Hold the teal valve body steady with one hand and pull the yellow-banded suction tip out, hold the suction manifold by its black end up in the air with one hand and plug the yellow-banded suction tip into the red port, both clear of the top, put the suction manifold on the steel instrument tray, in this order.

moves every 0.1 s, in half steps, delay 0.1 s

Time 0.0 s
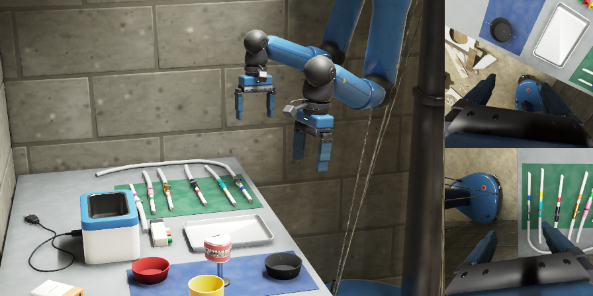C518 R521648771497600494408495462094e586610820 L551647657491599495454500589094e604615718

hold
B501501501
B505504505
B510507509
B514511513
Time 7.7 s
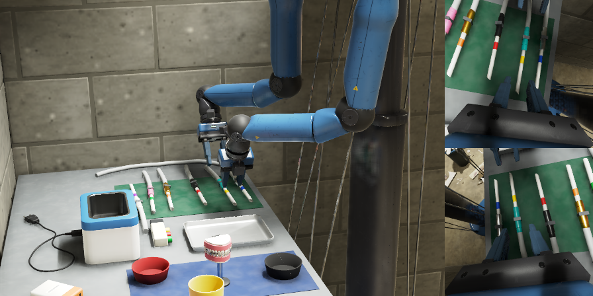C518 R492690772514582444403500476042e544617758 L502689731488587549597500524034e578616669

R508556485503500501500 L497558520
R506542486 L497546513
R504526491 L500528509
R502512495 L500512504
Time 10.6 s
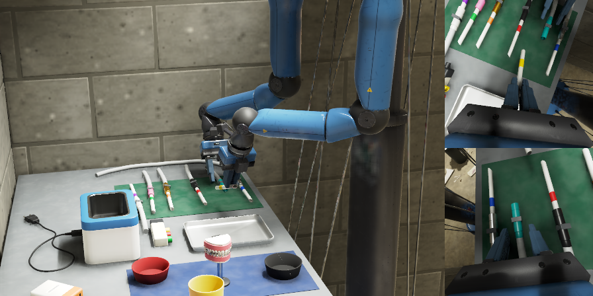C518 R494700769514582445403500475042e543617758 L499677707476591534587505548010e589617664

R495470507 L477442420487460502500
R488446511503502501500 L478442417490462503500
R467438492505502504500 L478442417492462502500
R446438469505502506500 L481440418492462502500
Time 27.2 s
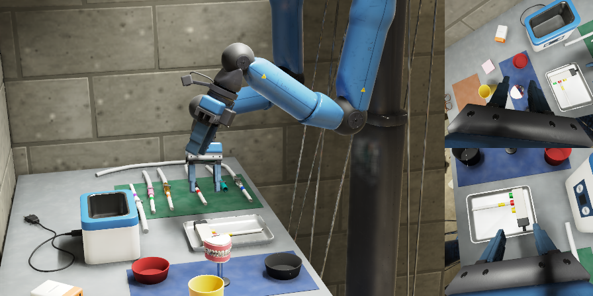C518 R486673691498589455403488481070e551616769 L482628629456589486531530590040e573615659

R509472509506502508500
hold
hold
hold
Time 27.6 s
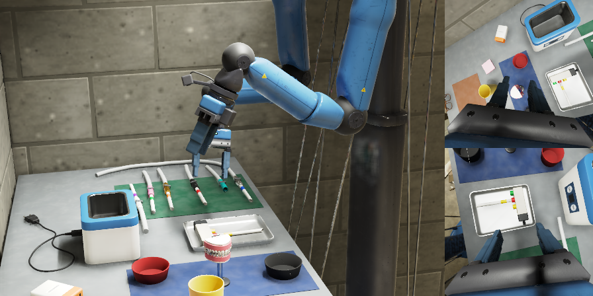C518 R488668693493590458403483481070e552615771 L482628629456589486531530590040e573615659

hold
hold
hold
hold
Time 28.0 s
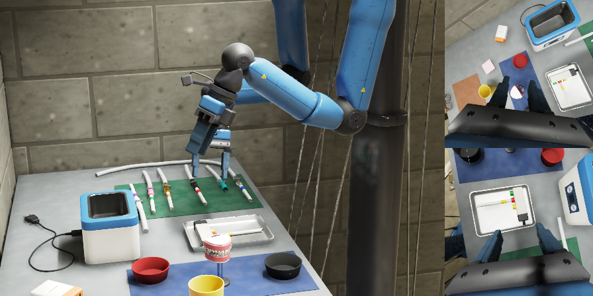C518 R488668693493590458403484481070e552615770 L482628629456589486531530590040e573615659

hold
hold
hold
hold
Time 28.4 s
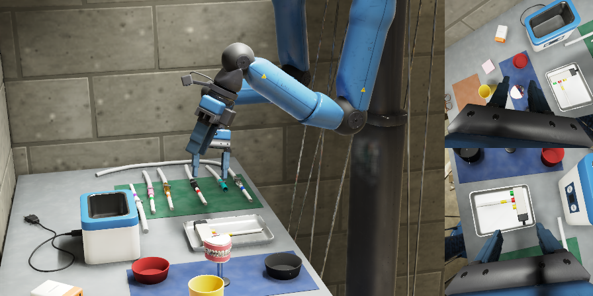C518 R487668693493590458403484481070e552615770 L481628629456589486531530590040e573615659

hold
hold
hold
hold
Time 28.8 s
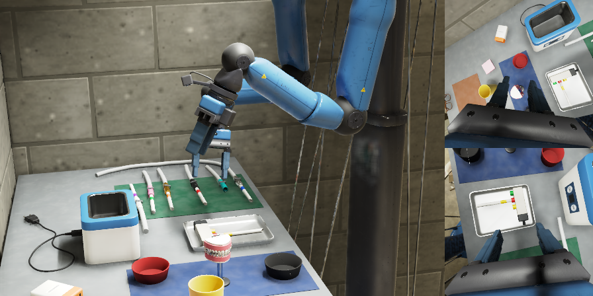C518 R487668693493590458403484481070e552615770 L482628629456589486531530590040e573615659

done
